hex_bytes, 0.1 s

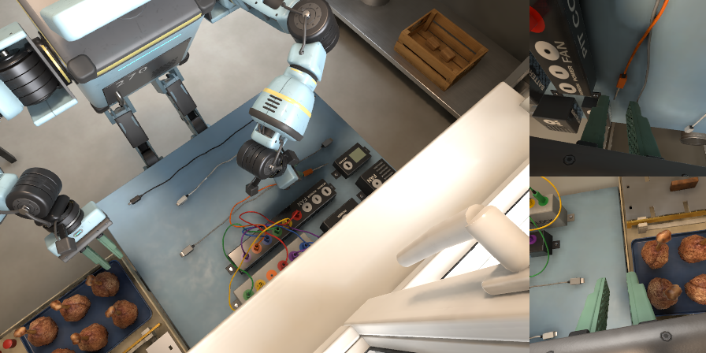R -306 794 140, 41 82 -40, -70 0 -72, 22. L 106 900 395, 49 83 25, -46 1 89, 22. Base. Camera 991, 2 92 39, 100 -3 0

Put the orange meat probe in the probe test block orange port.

800800800800800800CD581C81E8978007DD80ACD5800800800
